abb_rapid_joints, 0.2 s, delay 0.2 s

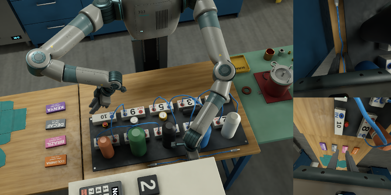R joints 97 50 -117 131 74 -106 -7, 449 -388 1008, 0 -57 -82, 100 0 0, 28. L joints 73 9 -99 52 84 -70 -42, 730 69 812, 0 0 -100, -100 -5 0, 19. Torso joints 800. Base. Camera 1278 -170 2326, -54 5 -84, 16 99 -5
T_ROB_R: MoveAbsJ [97.2,49.8,-116.9,131.3,74.1,-105.6,-7.4], vmax, fine, tool0;
T_ROB_R: g_MoveTo 27.9;
T_ROB_L: MoveAbsJ [73.5,8.7,-99.3,51.5,84.1,-70.5,-42.2], vmax, fine, tool0;
T_ROB_L: g_MoveTo 18.6;
Set_torso [800.0];
Set_base [0.0,0.0,0.0];

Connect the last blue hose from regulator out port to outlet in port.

T_ROB_R: MoveAbsJ [97.2,49.8,-116.9,131.2,74.1,-105.6,-7.5], vmax, fine, tool0;
T_ROB_L: MoveAbsJ [73.3,8.4,-99.3,50.9,84.0,-70.4,-42.5], vmax, fine, tool0;
T_ROB_L: g_MoveTo 15.6;
Set_base [-0.1,0.0,0.0];
